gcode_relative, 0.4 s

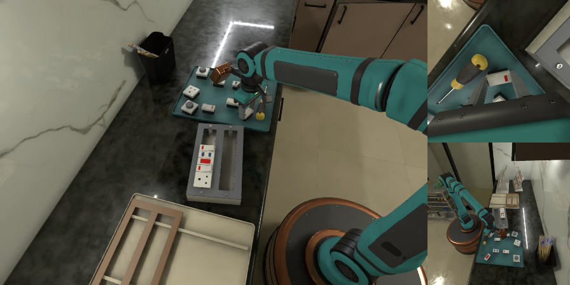R 442 -438 39, 0 0 -100, 66 75 0, 49. Base. Camera 513 157 692, 6 -57 -82, -100 -6 -3

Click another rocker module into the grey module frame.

G91 G1 X6.2 Y6.5 Z49.9 A0.2 B0.2 C-3.0 S38.9
